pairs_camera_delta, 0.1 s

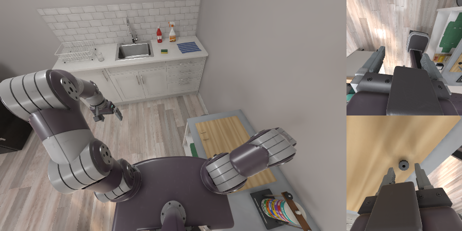R 351 402 855, 0 56 83, -56 69 -46, 52. L -357 16 669, 0 55 83, 100 -5 3, 94. Base. Camera 998, 0 -55 -83

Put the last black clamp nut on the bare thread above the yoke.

R: position x=-1 y=+1 z=+2 rotation rx=+0.2 ry=+0.1 rz=+0.1 | L: position x=+0 y=+0 z=+0 | base forward=+0 left=+0 turn_left=+0.0
